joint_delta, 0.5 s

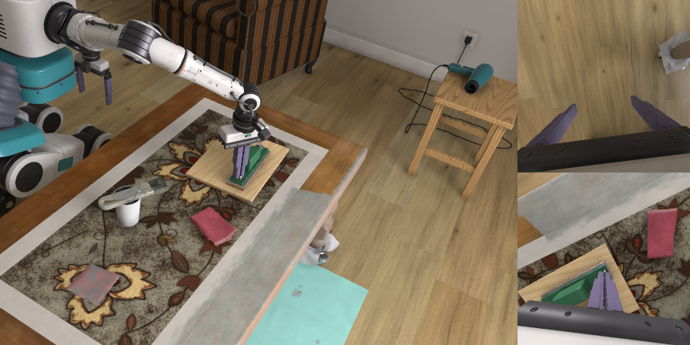R joints 43 120 -86 77 124 -61 72, 111 -738 569, 0 0 -100, -84 54 0, 3. L joints 32 17 -62 98 36 -98 62, 368 58 374, 0 0 -100, 0 -100 0, 128. Torso joints 36. Base. Camera -886 -1222 1528, 70 30 -65, 48 -87 12

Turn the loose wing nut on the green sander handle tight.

R429479493489567551918497 L502498499500500495502500 T499 B500500500
